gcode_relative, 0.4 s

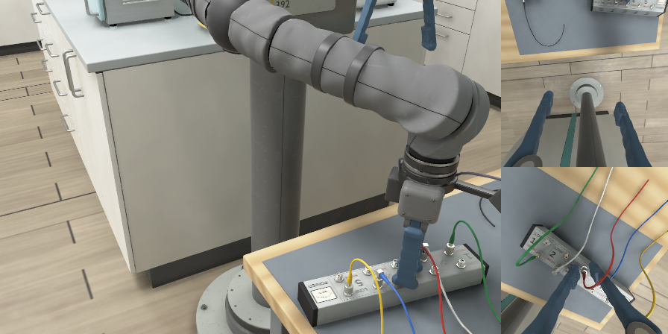R 716 -181 53, 0 0 -100, 63 -77 0, 20. L 416 2 262, 0 0 -100, -24 -97 0, 124. Camera 1103 -607 546, -77 37 -52, 43 90 -1

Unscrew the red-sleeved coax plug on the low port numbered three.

T1 G91 G1 X0.1 Y-0.4 Z-0.1 A0.0 B0.0 C-39.6 S20.4
